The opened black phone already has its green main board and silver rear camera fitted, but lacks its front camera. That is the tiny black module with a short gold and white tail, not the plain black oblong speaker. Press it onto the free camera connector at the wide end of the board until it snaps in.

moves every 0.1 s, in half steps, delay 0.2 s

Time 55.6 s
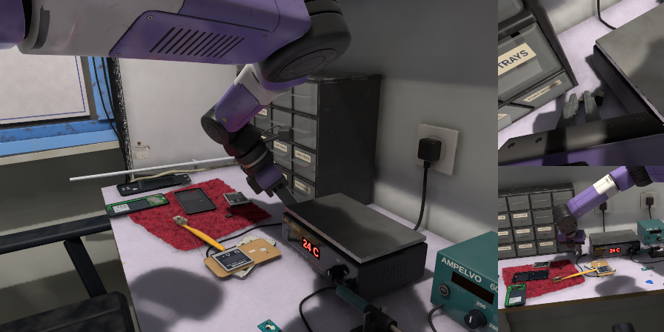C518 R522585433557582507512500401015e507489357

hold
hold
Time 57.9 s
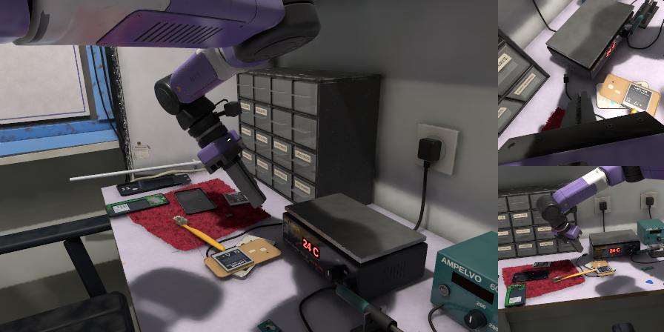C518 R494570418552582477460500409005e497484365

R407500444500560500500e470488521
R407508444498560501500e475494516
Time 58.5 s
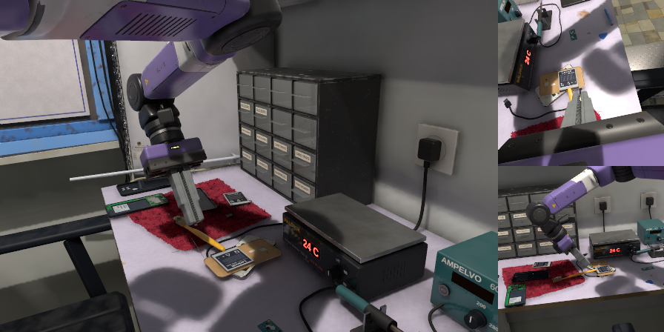C518 R463571400526582449411500454005e490484370

R452536474500526500500
R473528484501512502500
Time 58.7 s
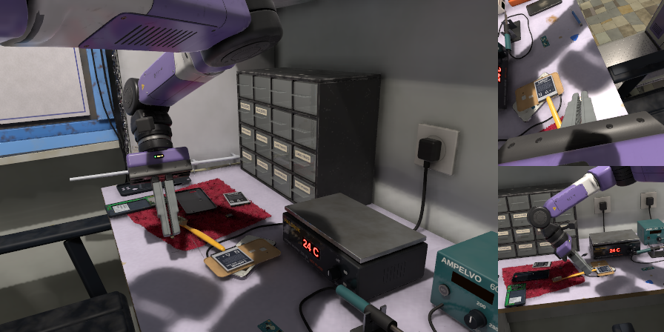C518 R454575395516582445404500473005e491488369

R488520494501504502500
R498518496
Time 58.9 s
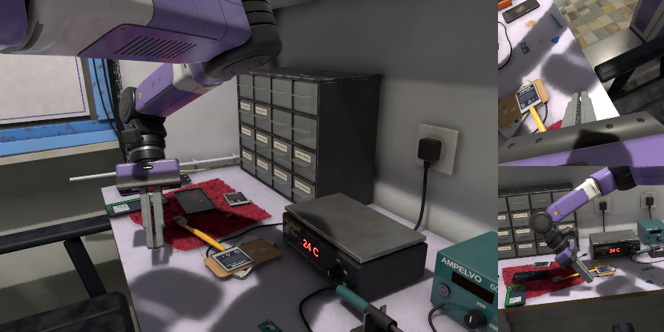C518 R450580393511582443402500481005e490490369

R499516498
R499512498
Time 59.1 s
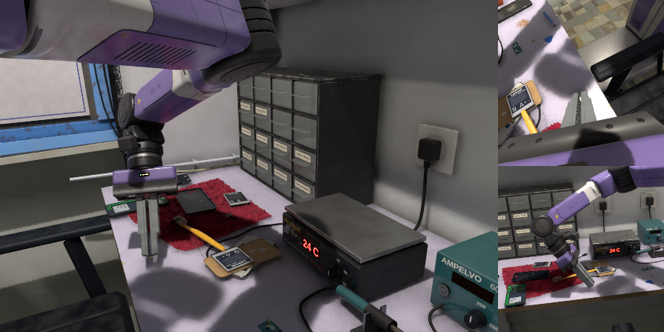C518 R449582392510582443402500482005e490492369

R499508498
hold
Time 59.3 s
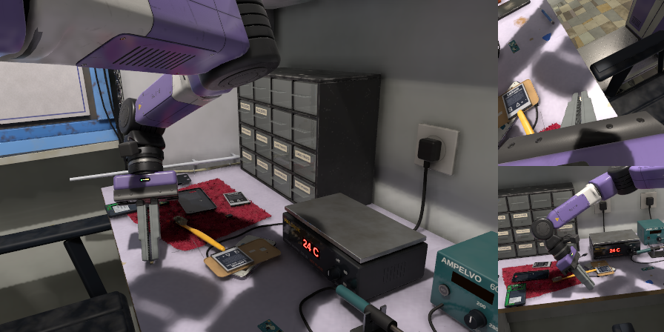C518 R449584392510582443402500481005e489493369

hold
R501500497500500500511
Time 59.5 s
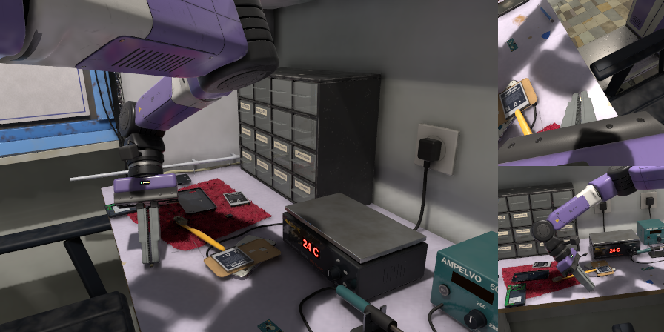C518 R449585392511582443402500481005e489493369

hold
hold
hold
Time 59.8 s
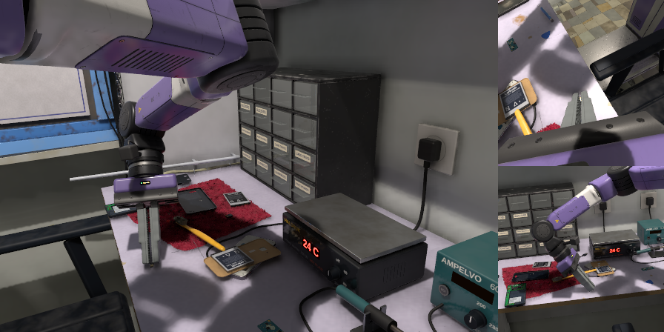C518 R449585392510582443402500481005e489493369

R496498497
R496488497
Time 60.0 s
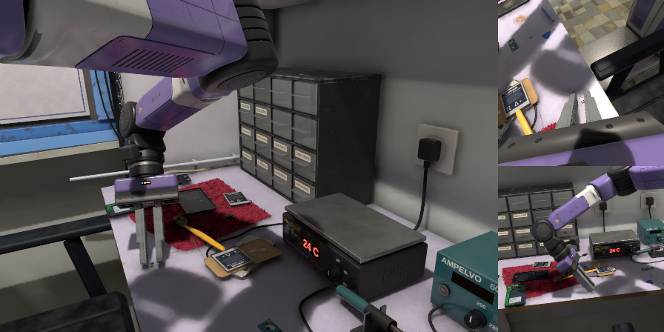C518 R449585393511582443402500481015e489493369

R499476498503498501500
R504470498504484500500
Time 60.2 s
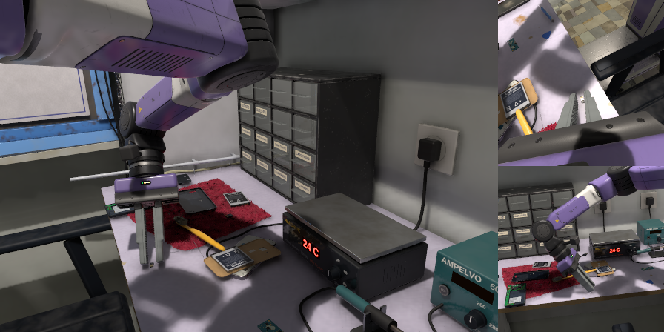C518 R449584392511582443402500481016e489493369

R504470500505466502500
R506480504509440505500
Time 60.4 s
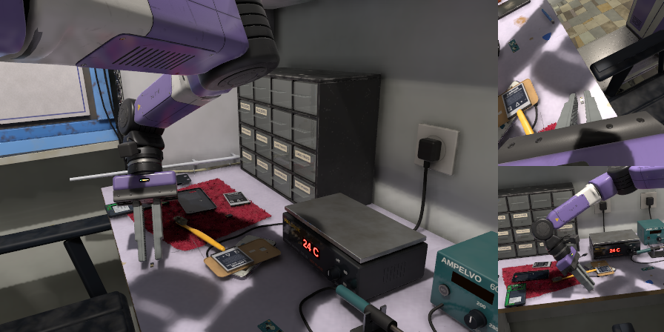C518 R449582392512582445402500479016e490490369

R508490507512418507500
R506494508514408511500
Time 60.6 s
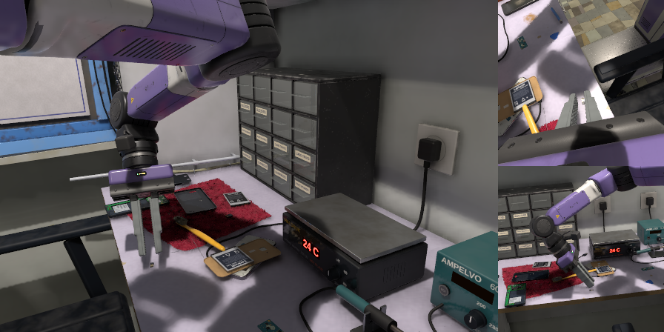C518 R450579393520584449407500463016e489487370

R506494508512406512500
R504496509509408514500
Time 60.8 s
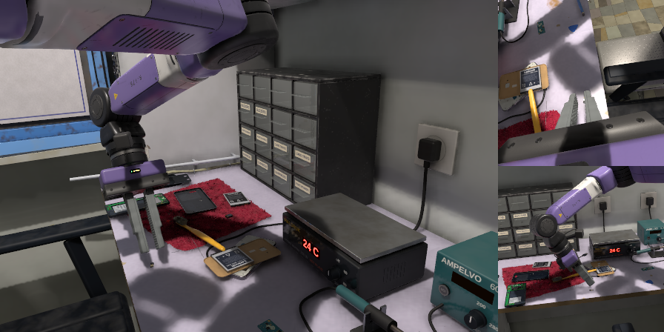C518 R451579394532587463425499434016e490483370

R500498509506408517500
R499498507502408519500
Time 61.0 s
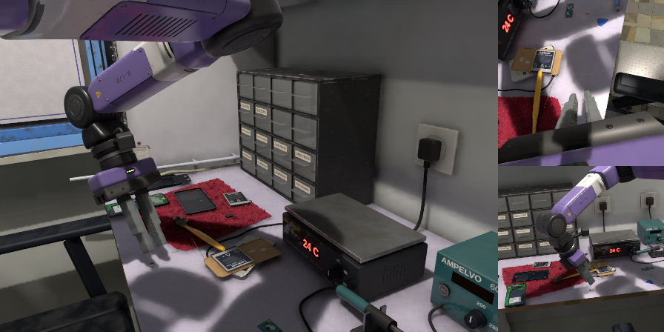C518 R451578395538590480454500411016e492479369

R495498504500406518500
R494500505497406517500
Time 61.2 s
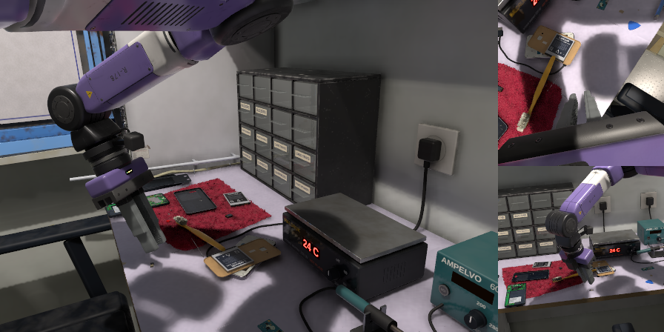C518 R451578396536593495489499401016e496476366

R493500503494408516500
R494502501490408516500
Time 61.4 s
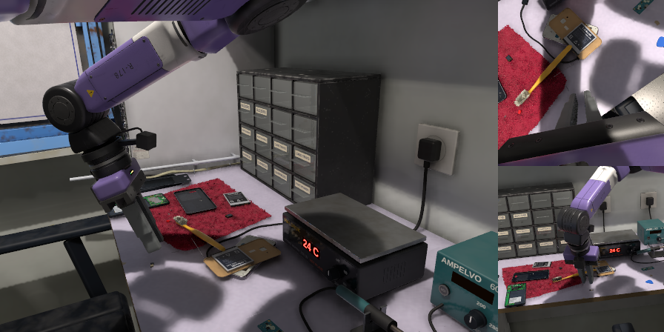C518 R450579397530595507525499403016e501474362

R495502498487406515500
R495502498485406511500
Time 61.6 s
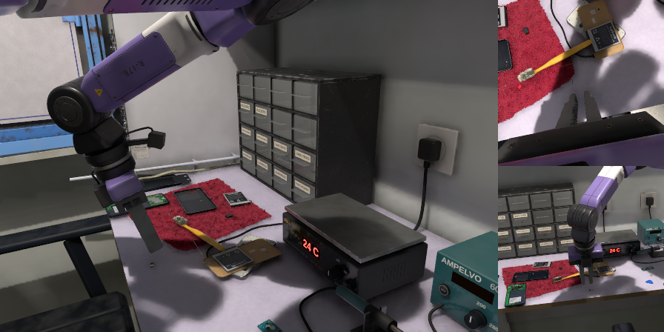C518 R450579397520597513557499418016e506472358

R494504496485408509500
R494504496486410507500
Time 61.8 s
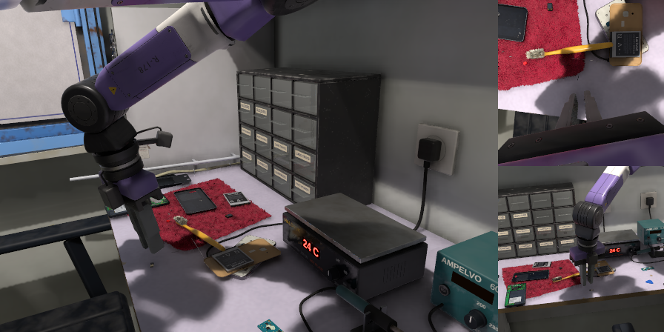C518 R449579397511598514583499444016e509469355

R497504495486414502500
R498502496487436502500
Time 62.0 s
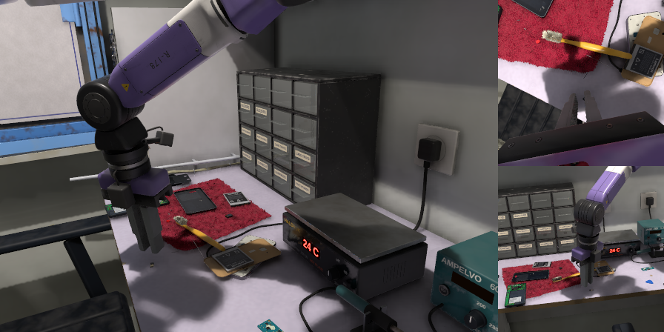C518 R448580397503599511597500476016e510468353

R498500496491462500500
R498498496497482499500
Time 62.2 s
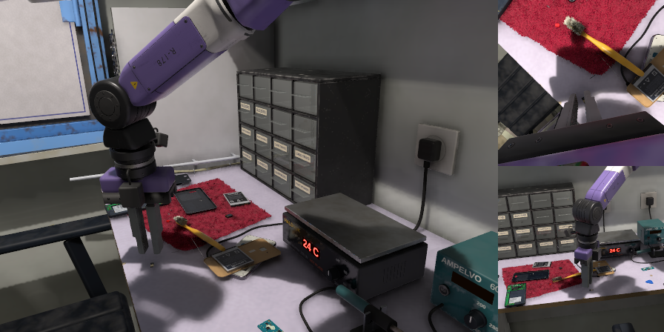C518 R448581397500600506600500507016e509467354

hold
R502498499500500500500
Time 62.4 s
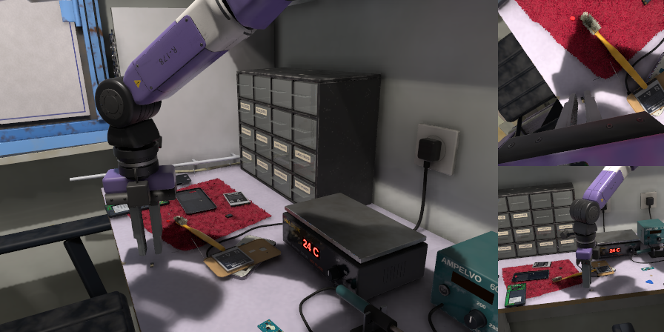C518 R448581397499600503598500518016e509467354

hold
R499498498
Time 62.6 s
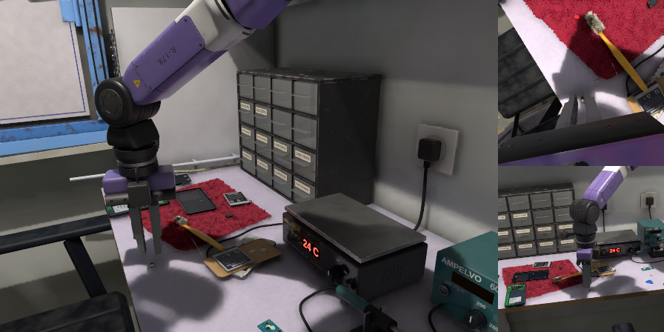C518 R448581397499600504598500519016e509467354

hold
hold
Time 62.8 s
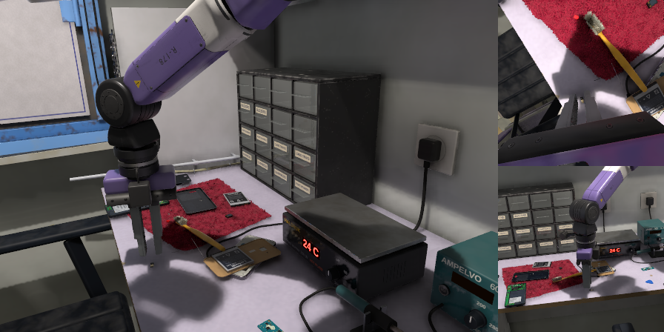C518 R448581397499600504598500519016e509468354

R499504498504496500500
R499512498507492501500
R499514498
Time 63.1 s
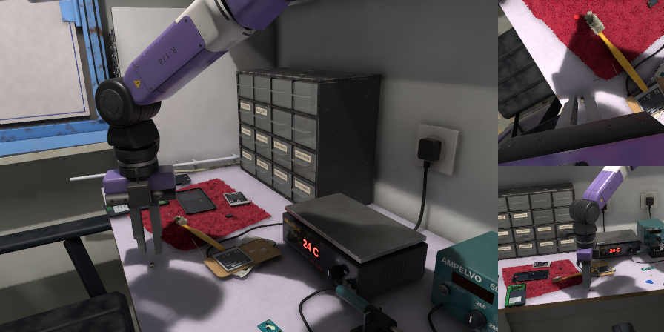C518 R448581397499600504598500519016e509468354

R499514498
R499514498
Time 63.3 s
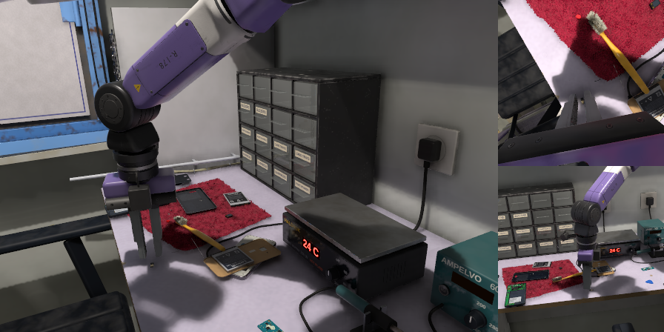C518 R448583397499600506598500522016e509469354

R501512497
R501506497
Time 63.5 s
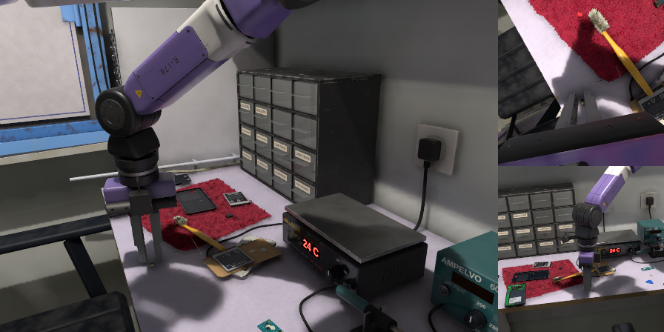C518 R448585397499600506598500522016e509471354

hold
hold
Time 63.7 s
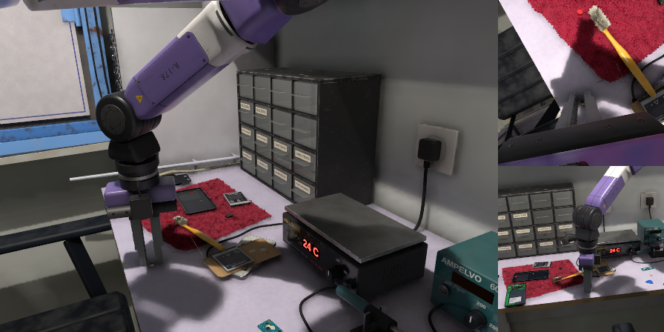C518 R448586397499600507598500522016e509471354

R501504497500500500484
hold
hold
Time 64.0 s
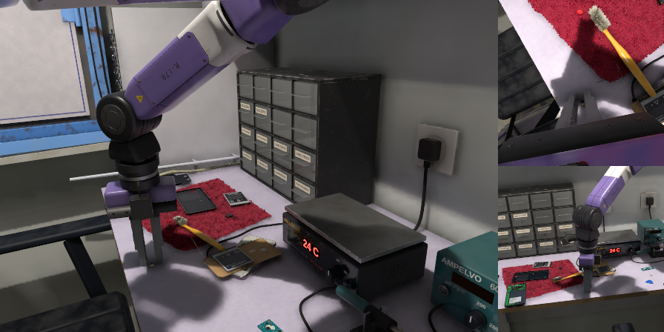C518 R448586397498600507598500522016e509471354

R500504500
hold
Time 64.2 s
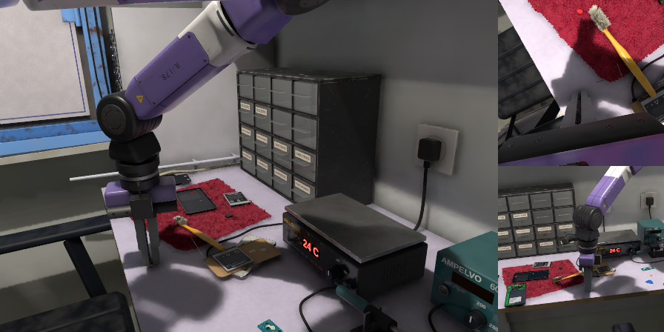C518 R448586396498600506598500522005e509471354

hold
R500498500
R500490500
R500478500
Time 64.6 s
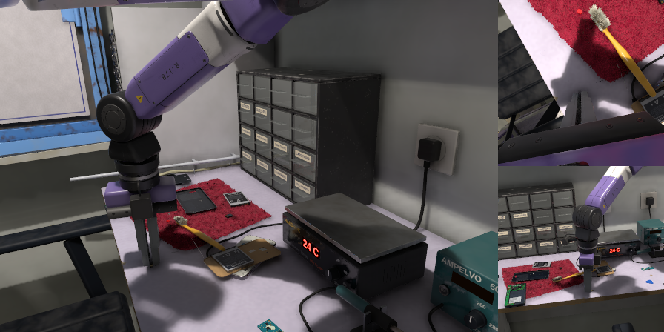C518 R448586396499600506598500522005e509471354

R499468498
R501468497
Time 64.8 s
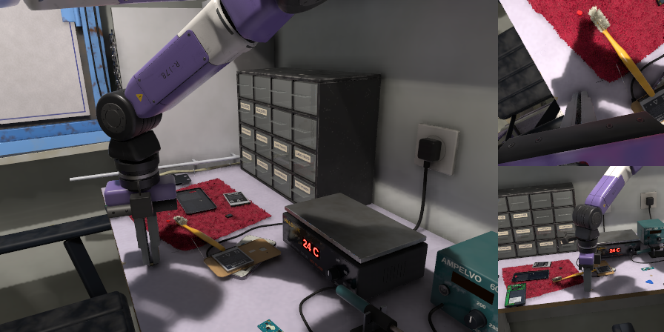C518 R448584397499600507598500522005e510470354

R501474497
R499482498
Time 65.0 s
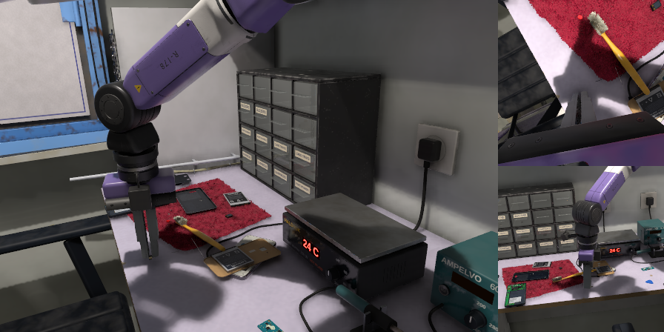C518 R448581396499600507598500522005e510467353

R499490498
hold
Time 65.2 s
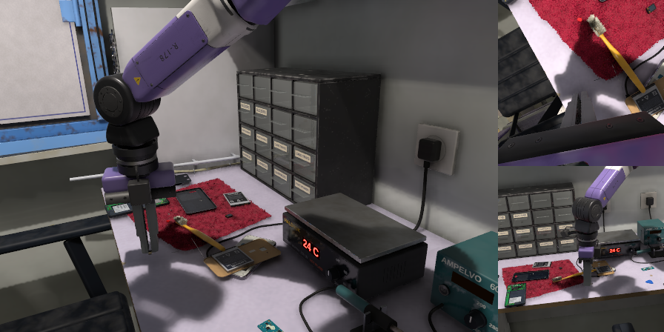C518 R448579396499600507598500522005e510466353

hold
hold
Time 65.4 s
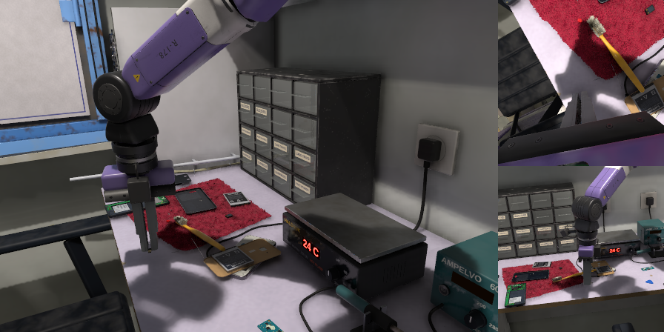C518 R448579396499600507598500522005e510466352

Re508514494
Re514530491
Re518538487
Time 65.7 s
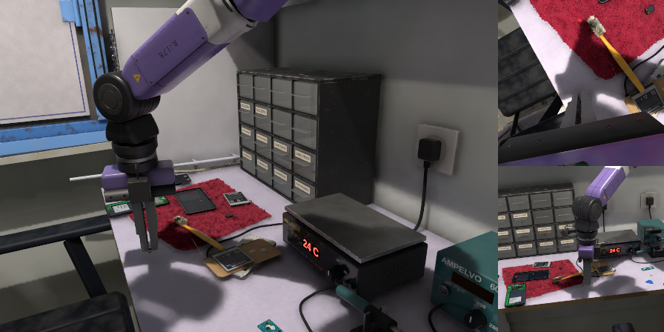C518 R448579396498600507598500522005e511467352

R498492505502504499500e512530492
R498484514502512499500e499512503
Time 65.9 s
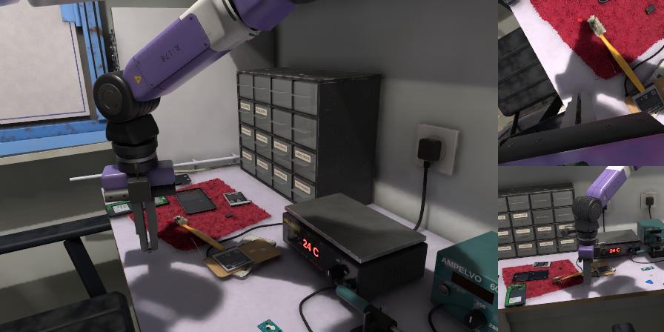C518 R448579396498600506598500522005e513471351

R497476537500524500500
R494470567500542500500
